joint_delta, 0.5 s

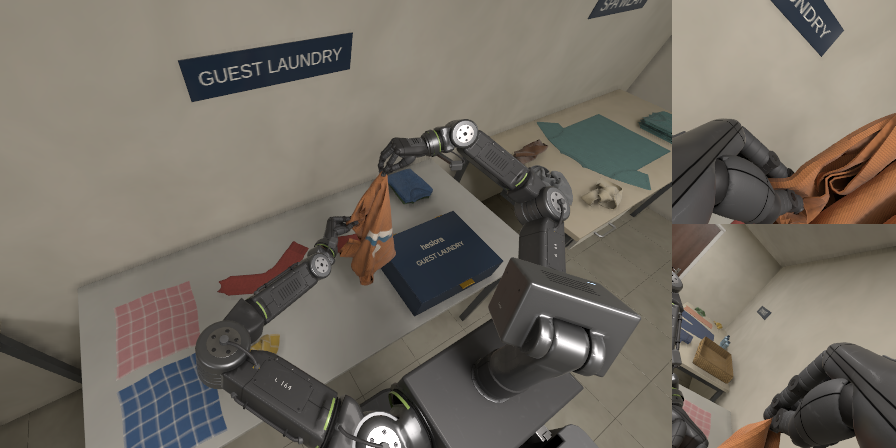R joints 108 51 -78 87 140 -54 -35, 535 -107 608, 17 55 -82, 25 78 58, 0, tips 11 38 103, 18 40 105, 3 41 106, -11 38 102, -23 39 92. L joints 99 40 -110 110 148 18 32, 549 -43 432, -1 -99 -12, -100 2 -1, 0, tips 12 -34 105, 18 -42 106, 2 -42 105, -10 -38 103, -23 -40 91. Torso joints 830. Base. Camera 86 314 1116, 54 -34 -77, -49 -87 5

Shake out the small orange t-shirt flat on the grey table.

R464490516464526468434500t509540469i496476484m502485491r500500500l500501500 L588611501516485300509500t508456467i496528483m503514492r500500500l500500500 T502 B500500500
